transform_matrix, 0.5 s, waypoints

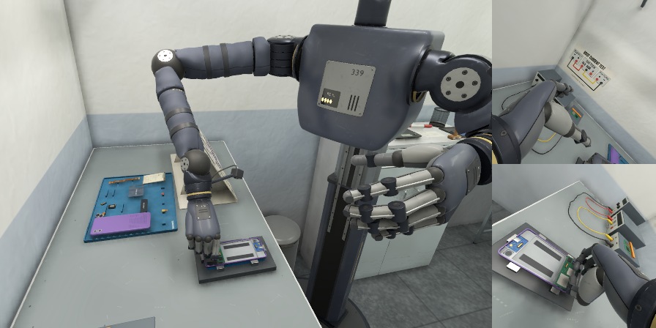R 454 -104 36, 0 0 -100, 50 87 0, 4, tips 18 33 106, 19 59 108, 7 44 65, -10 42 58, -22 41 52. L 471 201 384, 35 -88 -32, -93 -37 -1, 96, tips 15 12 123, 21 -106 124, 4 -106 125, -13 -107 122, -28 -104 102. Base. Camera 805 311 555, -67 -60 -45, -69 73 5
right matrix: -0.865 0.501 -0.002 0.454 0.501 0.865 -0.001 -0.104 0.001 -0.002 -1.000 0.036; gripper: 0.004; thumb: 0.018 0.033 0.106; index: 0.019 0.059 0.108; middle: 0.007 0.044 0.065; ring: -0.010 0.042 0.058; little: -0.022 0.041 0.052
left matrix: 0.111 -0.929 0.354 0.471 -0.304 -0.370 -0.878 0.201 0.946 -0.010 -0.324 0.384; gripper: 0.096; thumb: 0.015 0.012 0.123; index: 0.021 -0.106 0.124; middle: 0.004 -0.106 0.125; ring: -0.013 -0.107 0.122; little: -0.028 -0.104 0.102
base: 0.000 0.000 0.000

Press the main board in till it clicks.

right matrix: -0.861 0.509 -0.009 0.454 0.509 0.861 0.004 -0.104 0.010 -0.001 -1.000 0.028; gripper: 0.001; thumb: 0.018 0.034 0.105; index: 0.019 0.055 0.106; middle: 0.007 0.044 0.064; ring: -0.010 0.040 0.059; little: -0.021 0.041 0.053
left matrix: 0.111 -0.929 0.354 0.472 -0.304 -0.370 -0.878 0.201 0.946 -0.010 -0.324 0.383
